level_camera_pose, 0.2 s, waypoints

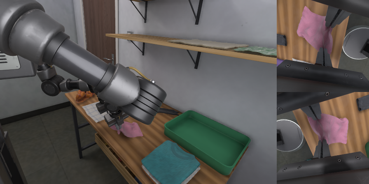R -81 502 640, 6 94 34, 82 -24 52, 3. L -127 499 713, 26 96 5, -81 25 -53, 2. Base. Camera 585, 2 41 91, 100 -5 0
R480625410506594534582476552003 L468625428526596505419525447002 B500500500

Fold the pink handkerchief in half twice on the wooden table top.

R477622408509593535580472554001 L465622426529596507420528446003
